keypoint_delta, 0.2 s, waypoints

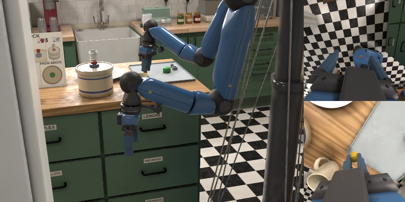R -45 550 1970, -14 99 9, 56 0 83, 20. L -86 606 1205, -4 100 -1, 10 1 99, 94. Base. Camera 638, -1 35 94, 100 3 0

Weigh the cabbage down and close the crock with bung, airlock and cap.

R508457485484493532462493500 L500500500 B500500500
